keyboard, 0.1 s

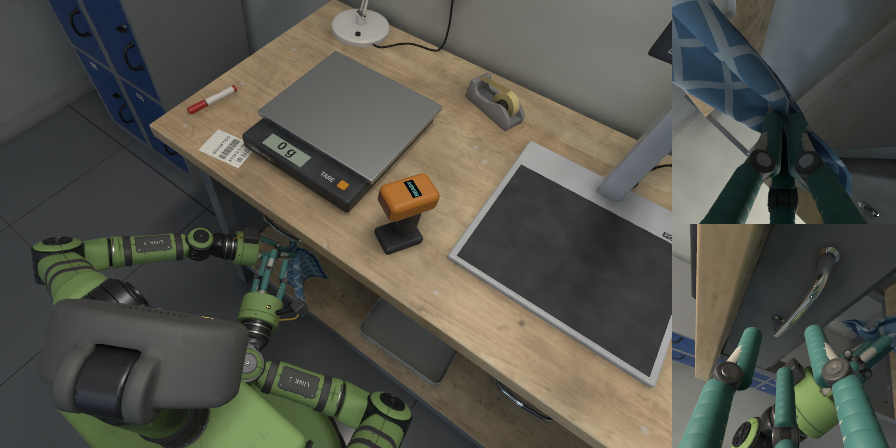R -107 825 427, 16 0 99, 85 50 -13, 37. L -83 963 522, 94 34 9, 4 -35 93, 5. Camera 1616, 3 84 54, 100 -3 0

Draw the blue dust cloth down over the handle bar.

R> r1 w6 e1 L> a3 r13 w2 q1 x3
